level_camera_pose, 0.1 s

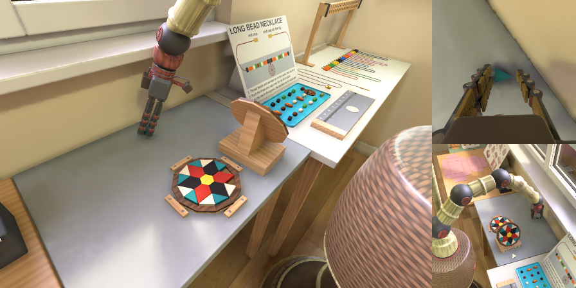R -203 413 581, -38 92 -5, -22 -4 98, 48. Camera 1202, 3 64 77, 100 -5 0
R449603395462592495478496598048

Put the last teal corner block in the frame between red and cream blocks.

R449603395462592495478496598033
